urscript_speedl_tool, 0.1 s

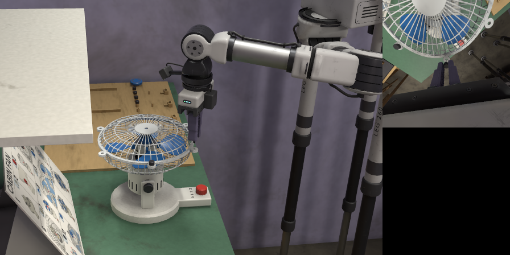R 35 697 1306, 0 100 1, 35 -1 94, 12. Base. Camera 930, 2 46 89, 100 -4 0

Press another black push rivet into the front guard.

speedl(in_tool([0.001, 0.004, 0.046, 0.00, 0.00, 0.00]), a=5)
rq_move(255)
set_base([0.000, 0.000, 0.00])
